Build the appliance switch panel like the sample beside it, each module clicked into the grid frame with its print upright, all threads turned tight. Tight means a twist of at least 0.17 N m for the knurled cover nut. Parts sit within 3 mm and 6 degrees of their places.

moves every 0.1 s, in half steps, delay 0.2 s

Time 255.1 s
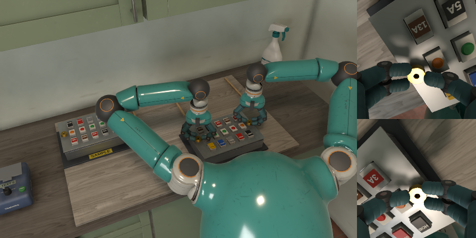C542 R565724496500600500591500458015t500483629i512514630m488517631e639663489 L514723475500600500593500463015t500518629i512486629m488484630e441673462

R500502494500618500500 L497504493498622501500t500493497i500506498m500507497
R498502494501618502500 L497504493498620501500
R498502494501618502500e494470481 L495504493501620502500
R498502494499618503500 L496504495501622502500e499516507
R496502495498616501500t500507497i500494496 L496504495499620503500
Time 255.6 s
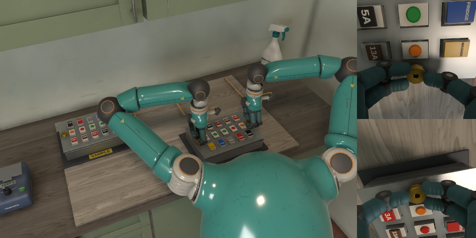C542 R565724496500600501503501400015t500483630i512514630m488516631e639656484 L514723475501600501507500400015t500517629i512485629m488483631e440677465

R497502497498618501500t500506498i500495497m500494497 L496506495499620503500t500495497i500506497m500506497
R495502498501618502500t500502499i500498499m500498499e487470477 L497506497499620503500t500498499i500502499m500503499e501522513
R495500498501608502500t500499500i500501500m500501500 L499504496499610503500t500501500i500499500m500499500
R496498500498528501500t500498500i500502500m500502500e503514512 L499502496498532501500t500502500i500498500m500498500
R497496499499438498500t500497500i500504500m500504500e515550537 L499500496499440498500t500504500i500496500m500497500
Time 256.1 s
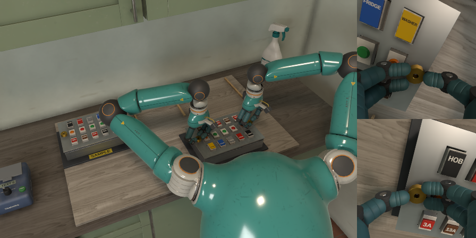C542 R565724495500600501413500450016t500482629i512514630m488516631e636648479 L514723475500600501416501446015t500517629i512485629m488483631e441682468

R500498500500392500500t500498500i500504500 L499498498500394500500m500498500
R500500500500382500500 L500498500500384500500e497478488
R498500501499382498500t500499500 L499498503499382498500
R498500501501382497500i500501500 L498500501501380497500i500499501
R500500500500380500500i500501501 L500500500502380499500t500501501e496484489
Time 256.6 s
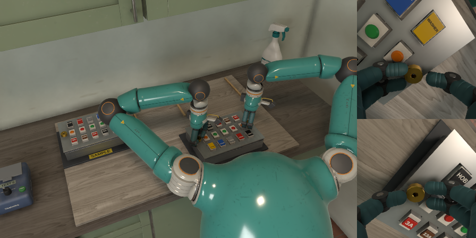C542 R565723495500600500482500402023t500479630i512518630m488520631e639659486 L514723474500600500484500401023t500520629i512481629m488480631e441678465

R502500499500382500500 L500500500500382500500
R502500499502382499500i500501501e501522513 L502500499499382498500e499480487
R500502500501382497500i500501500 L500500500499382498500
R500502500499384498500e497518510 L499500498501384497500
R500502500500386500500e500514506 L500500500502386499500
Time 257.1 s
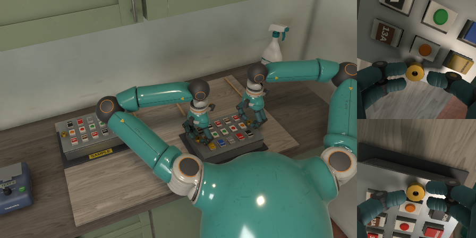C542 R565723495500600501573501432024t500479630i512519631m488520631e640665490 L514723474500600500575500434024t500521629i512481630m488480631e440674463

R500500500500384500500 L500500500500384500500i500499500
R500500500500382500500 L501500502499382498500
R500502500499382498500e497522510 L500500500499382498500e500486489
R500500500502382499500 L500500500500382500500
R499500498502382499500 L500500500502382499500
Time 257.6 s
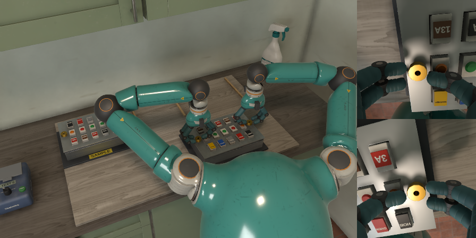C542 R565723495500600500590500544024t500479630i512520631m488520631e639672493 L514723474500600500588500547024t500522630i512480630m488480631e440670460

R500500500500382500500 L500500500502382499500e500486489
R500500500499382498500e495520509 L498500501499382498500
R500500500499380498500 L498500501499380498500
R498500501500382500500 L499502498499380498500t500499500
R500502500500382500500 L500502500500382500500
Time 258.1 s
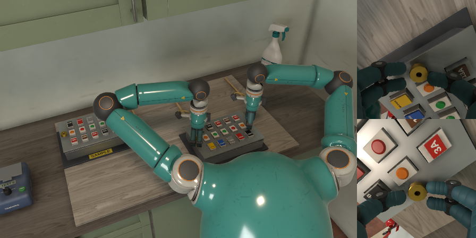C542 R565723495500600500511500599024t500479630i512520631m488520631e639678495 L514723474500600500508500600025t500522629i512480630m488480631e441667458

R502502499500382500500e494520507 L500500500500382500500e503484490
R500500500500382500500t500503500i500497500m500497500e497496499 L499500498499382498500i500502500m500503499
R500502500502382499500t500505500i500495500m500495500e499494498 L499500498501382497500i500505500m500506499
R500504500502384499500t500505500i500495500m500495500 L500504500500386500500t500501500m500505500
R500504500499420498500t500500499i500499500m500499500 L501504502500422500500i500504500m500504500
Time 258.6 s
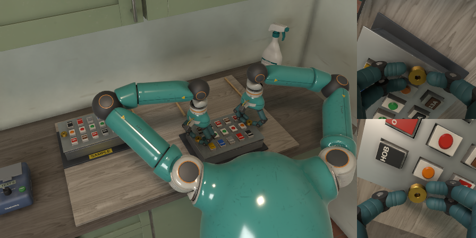C542 R565723495499600500416499554022t500480630i512519631m488519631e638682497 L513723474501600500414501551023t500521629i512480630m488481631e441663456

R500502500499468498500t500502498i500499499m500498498 L501502502500468500500t500498499i500500499m500501499
Lt500494498i500501499m500503498
Rt500504498i500497498m500496498 Lt500491496i500504498m500505497
Rt500504499i500497499 L500500500500500500500i500505498m500506497
R499500498500504500500t500504499i500497499m500495498 L500500500500502500500t500494498i500503499m500506498
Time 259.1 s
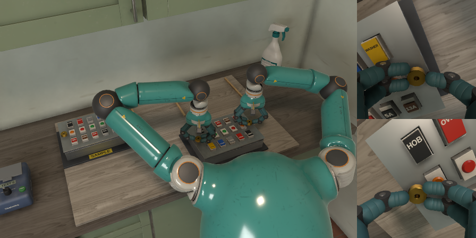C542 R565724495500600501401500510016t500483628i512515630m488517630e637685498 L514724474500600500400500508017t500518628i512485629m488484630e441662455

R499500498498540501500t500505498i500496499m500494498 L500500500500540500500t500497499i500500501m500505498
R499500498499586503500t500506498 L500500500500588500500t500496498m500506498e497506503
R499500498501614502500i500495498m500493497 L500500500500612500500t500495498i500501500
R499500498500620500500t500507497m500492497e503470490 L502500499500618500500t500494497i500502499m500507497
R499500498498618501500t500507497i500494497 L502500499501618502500t500492496i500503498
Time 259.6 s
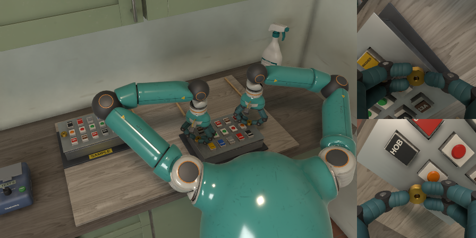C542 R565724495499600500414499550015t500483629i512514630m488517631e638683497 L513724474500600500412500548016t500518629i512487629m488484631e441663455

R499500498500618500500 L504500499501618502500t500491495i500503498m500508496e501508508
R499500498500620500500t500508496i500493496m500491496 L504500499499620503500
R501500497500620500500e504474490 L505500496498620501500i500502499m500507496
R501500497501618502500 L505500496498618501500
R501500497500618500500e504472488 L504500494500620500500i500501499e500510506
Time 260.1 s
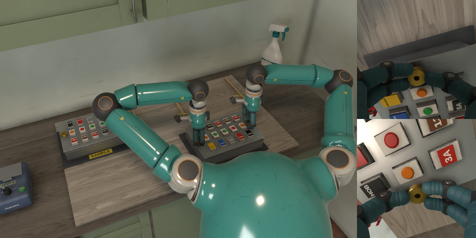C542 R565724495500600500519500598015t500483629i512515630m488517631e639675494 L513724475500600500515500599015t500519629i512488629m488484631e440667458

R501500497498618501500 L505502491501620502500t500492496
R503500497500618500500 L504502490499618503500
R502500495501618502500e503472486 L504500490499618503500e502508510
R502500495500620500500 L502500488499620503500e500508506
R502500495500620500500t500507497 L501500487499620503500e500508506
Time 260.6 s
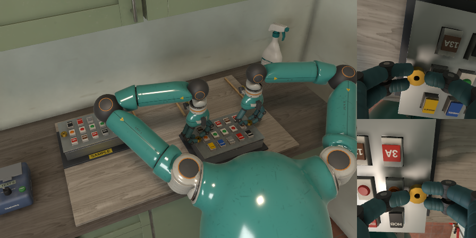C542 R565724496500600500596500527015t500483629i512515630m488517631e640668491 L513724476501600501595499531015t500518629i512488629m488484631e440670460

R500500494500618500500m500492496 L499502487499620503500
R500500494500618500500e500468483 L497502488499620503500
R500498494498618501500 L496502489499618503500
R500498494500618500500 L494500490499618503500t500491496i500504499m500510496
R498500494500618500500 L494500490501620502500e500512504
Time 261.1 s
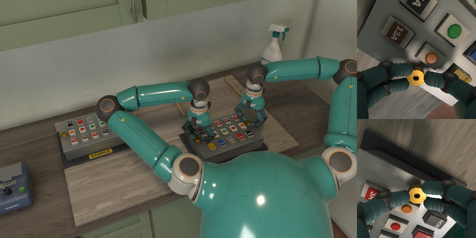C542 R565724496500600500566500425015t500483629i512514630m488516631e639660487 L514724476501600500569499428015t500518629i512487629m488483631e440674463

R498498494500618500500 L492502490501620502500e496512501
R498498494500620500500e494468479 L491502493501618502500e498514505
R496498495500618500500 L491502495500618504500t500493496i500504499m500509496e499516509
R496498495498618501500t500506498i500495497m500494497 L492502497500618504500t500494497i500503499m500508497e497518510
R497498497499618503500t500503499i500498499m500498499 L493502499501618502500t500498499i500501500m500503499
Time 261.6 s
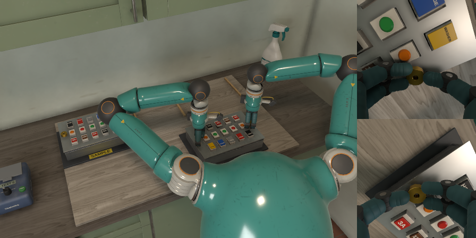C542 R565724495500600500462500408015t500483629i512514630m488516631e637652482 L514724475501600500466501406015t500517630i512487630m488483632e441678465

R497498497500612500500t500499500i500501500m500501500 L493502499501612502500t500501500i500499500m500499500
R495498498500538500500t500498500i500502500m500502500 L496500500501538502500t500502500i500498500m500498500e499504503
R497496497500444500500t500497500i500504500m500504500 L496498501498444501500t500504500i500497500m500497500
R499496498500394500500t500498499i500504500m500504500 L498496501499394498500t500504500i500496500m500496500
R499498503500382500500 L499498503499380498500t500503500e496478484
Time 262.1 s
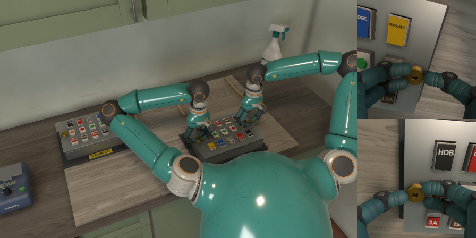C542 R565723495500600500423500436020t500480630i512516630m488517631e637649480 L514723474500600500426500433019t500519630i512485630m488481632e441680467

R499500503500380500500t500499499 L496500501500378500500i500498499m500499500
R500500500502382499500i500502500 L498500501500380500500i500498499
R500500500502382499500t500500501 L498500501502380499500e497482486
R500500500501382497500e502524514 L497500499501378497500
R500502500499382498500 L499498498501378497500i500499500m500501499
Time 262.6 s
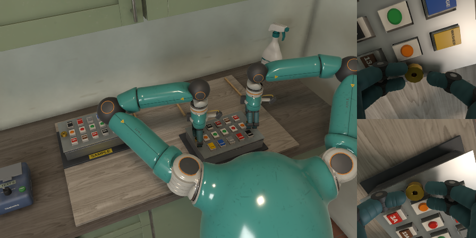C542 R565723495499600500523500403024t500478629i512519630m488520631e639658486 L514723475500600500527500404024t500522630i512481629m488478632e441675464

R500500500500382500500 L500498500499382498500i500499501
R500502500500382500500e503526514 L501500502499382498500e501484491
R500500500500382500500 L500500500500382500500
R500500500502382499500 L499500498500382500500
R500502500502382499500e501524513 L500502500501382497500e502486488
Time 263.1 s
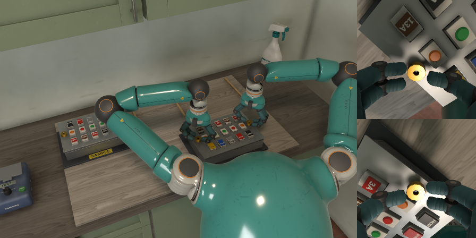C542 R565723495500600500595500467024t500479630i512520630m488520631e640664489 L514723475500600500596500472025t500522630i512480630m488479631e440672461

R500500500500382500500 L500500500501382497500
R499500498500382500500 L500500500500382500500
R500502500500382500500e498524512 L500500500500382500500m500501500e503486492
R500502500500380500500 L501500502499380498500t500499500
R500500500502382499500 L500500500501382497500
